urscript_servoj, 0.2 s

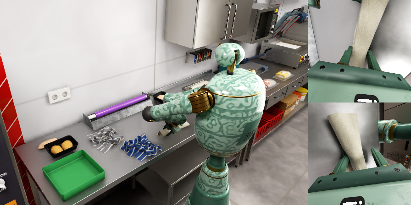R joints 57 -3 -77 37 121 -121 -10, 388 -34 36, -56 1 -83, -83 -1 56, 68. L joints 63 24 -114 108 44 -90 45, 387 86 32, 55 0 -83, -83 0 -55, 43. Torso joints 549. Base. Camera -668 1193 1105, 64 -59 -48, -67 -74 3
servoj([0.9953, -0.0557, -1.3395, 0.6498, 2.1155, -2.1122, -0.1667]) # right
rq_move(97) # right
servoj([1.0935, 0.4268, -1.9822, 1.8852, 0.7695, -1.5768, 0.7773]) # left
rq_move(155) # left
set_torso([0.549])
set_base([0.000, 0.000, 0.0000])

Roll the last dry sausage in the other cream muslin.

servoj([0.9927, -0.0376, -1.3445, 0.6970, 2.1310, -2.1292, -0.1325]) # right
rq_move(81) # right
servoj([1.0905, 0.4262, -1.9811, 1.8866, 0.7628, -1.5851, 0.7869]) # left
rq_move(161) # left
